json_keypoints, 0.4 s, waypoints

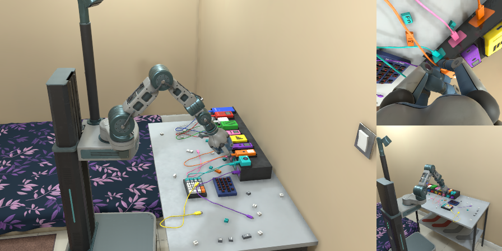R 633 -65 96, 53 7 -85, 84 12 53, 0, tips 0 21 128, 11 0 158, 0 -19 95, -10 0 158. Base. Camera 322 -1707 1115, 6 89 -46, 100 -6 2
{"arm": {"points": [569.8, -73.3, 197.7, 624.8, -65.8, 90.9, 641.5, -63.4, 101.5], "thumb": [0.0, 21.5, 128.0], "index": [10.6, 0.0, 157.8], "middle": [0.0, -18.7, 95.3], "ring": [-10.4, 0.0, 158.2]}, "base": [0.0, 0.0, 0.000]}

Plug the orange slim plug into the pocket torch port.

{"arm": {"points": [571.4, -71.0, 196.6, 626.5, -64.4, 89.8, 643.3, -62.3, 100.5], "thumb": [0.0, 27.4, 121.6], "index": [4.4, 0.0, 155.1], "middle": [0.0, -23.3, 98.0], "ring": [-4.8, 0.0, 154.2]}}
